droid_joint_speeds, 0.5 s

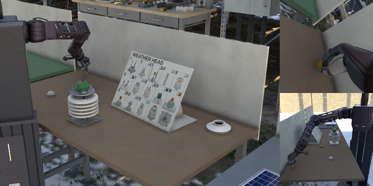R joints 79 50 -118 65 45 -38 67, 584 -426 38, -5 -26 -97, 95 -30 3, 17, tips 13 26 104, 20 55 106, 5 55 105, -8 33 53, -17 33 48. Torso joints 755. Base. Camera -1754 -204 791, 90 -22 -36, -24 -97 -1

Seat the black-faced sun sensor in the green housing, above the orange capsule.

[0.54, 0.43, -0.04, 1.05, -0.01, -0.29, -0.41, 0.98, 0.000, 0.000, 0.000, 0.000, 0.000, 0.000, 0.000, 0.000, 0.000, 0.000, 0.000, -0.004, -0.001, 0.000, -0.003, -0.004, 0.000, 0.000, 0.000]
